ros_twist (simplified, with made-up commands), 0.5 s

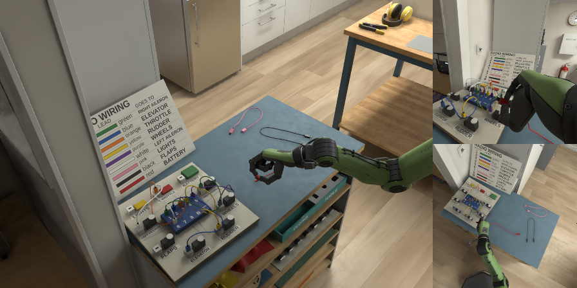R 624 -279 1041, 58 20 -79, 68 -65 34, 2, tips 17 34 106, 19 58 108, 6 44 63, -10 43 57. Base. Camera 745 581 1941, 0 -75 -66, -100 4 -4

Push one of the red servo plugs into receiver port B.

twist: {linear: {x: 0.020, y: 0.038, z: -0.107}, angular: {x: -0.37, y: 0.44, z: 0.32}}
gripper: {position: 0.000}
thumb: {thumb_x: 0.000, thumb_y: 0.000, thumb_z: 0.000}
index: {index_x: 0.000, index_y: 0.000, index_z: 0.000}
middle: {middle_x: 0.000, middle_y: 0.000, middle_z: 0.000}
ring: {ring_x: 0.000, ring_y: 0.000, ring_z: 0.000}
cmd_vel: {linear: {x: 0.000, y: 0.000}, angular: {z: 0.000}}
